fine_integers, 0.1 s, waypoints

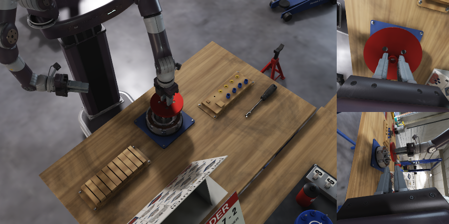R 315 -179 1038, 56 81 -19, 12 15 98, 12. L 539 82 993, -1 1 -100, 98 19 -1, 25. Base. Camera 1280 -391 2173, -48 31 -82, 57 82 -2
31545,-17911,103847,6654,20735,17099,1218,53853,8154,99298,-19915,-24140,-31,2541,0,0,0

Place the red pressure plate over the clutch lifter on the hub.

31507,-17793,103876,6580,20715,17165,1218,54808,5731,97772,-20067,-24127,19,40,-10,-7,0
